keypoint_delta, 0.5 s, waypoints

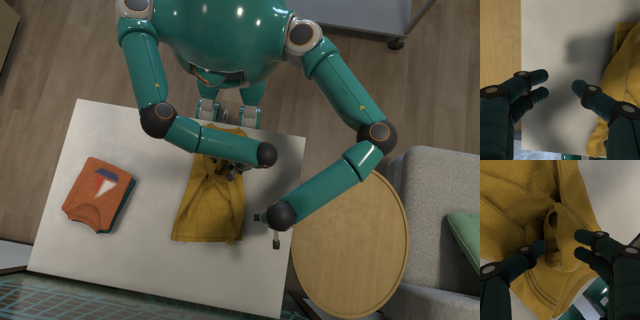R -66 1121 231, -55 83 8, -69 -51 51, 32, tips 0 -25 145, 12 24 147, -12 24 146. L 95 1071 41, 1 100 0, -100 1 8, 26, tips 0 22 145, 12 -21 147, -12 -21 147. Base. Camera 1179, -1 98 21, 100 1 0

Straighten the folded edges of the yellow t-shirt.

R486464487525510487509514485t500500500i500500500m500500500 L495500499494500495503501495t500499500i500500500m500500500 B500500500
